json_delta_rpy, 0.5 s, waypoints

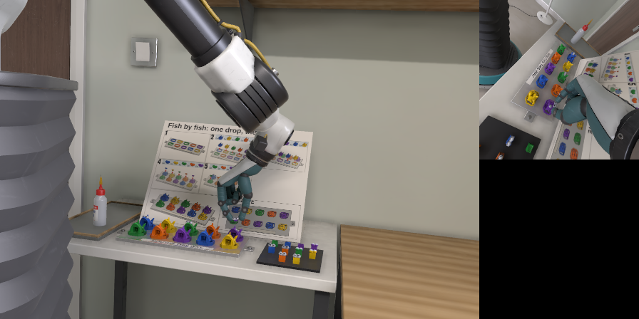R 358 -478 68, -9 -11 -99, 42 90 -14, 4, tips 15 33 124, 16 60 125, 6 44 71, -10 40 63, -21 40 57. Base. Camera -623 -263 336, 97 -21 -13, -21 -98 6

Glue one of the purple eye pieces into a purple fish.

{"arm": {"position": {"x": 1.0, "y": 1.9, "z": -11.2}, "rotation": {"roll": 0.6, "pitch": -1.0, "yaw": 2.4}, "grip": 0.00, "thumb": {"thumb_x": 0.2, "thumb_y": 2.9, "thumb_z": -0.7}, "index": {"index_x": 0.1, "index_y": -2.2, "index_z": -0.7}, "middle": {"middle_x": -0.1, "middle_y": -0.2, "middle_z": -0.3}, "ring": {"ring_x": -0.1, "ring_y": 0.1, "ring_z": -0.1}, "little": {"little_x": 0.2, "little_y": 0.0, "little_z": -0.1}}, "base": {"forward": -0.1, "left": -0.4, "turn_left": 0.0}}
